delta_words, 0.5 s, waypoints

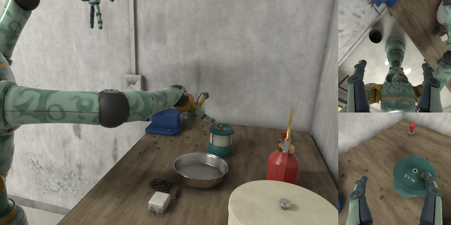R 141 315 858, 68 61 41, 51 0 -86, 83, tips 0 -50 96, 0 50 96. L -221 15 874, 0 100 0, 48 0 -88, 83, tips 0 50 96, 0 -49 97. Camera 416, 0 31 95, 100 -1 0

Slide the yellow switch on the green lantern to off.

R right 8 down 4 near 2 tipleft 1t500500500i500499501 L tipaway 0
